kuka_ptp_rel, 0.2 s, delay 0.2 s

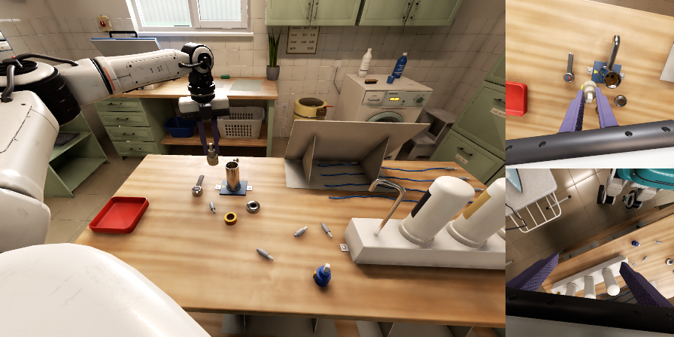R joints 154 33 -126 71 -43 112 -149, 418 -268 480, 0 0 -100, 0 100 0, 128. L joints 114 62 -111 76 -80 92 63, 499 465 192, 1 0 -100, 77 -64 0, 23. Torso joints 390. Head 35 38. Camera 140 50 532, 64 45 -62, 58 -82 0

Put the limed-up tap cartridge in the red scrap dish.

R: PTP_REL {A1 -0.06, A2 -0.02, A3 -0.01, A4 -0.05, A5 -0.02, A6 -0.02, A7 -0.03}
L: PTP_REL {A1 1.36, A2 8.13, A3 0.60, A4 5.14, A5 -3.47, A6 1.93, A7 -6.20}
L: GRIP(11.9)
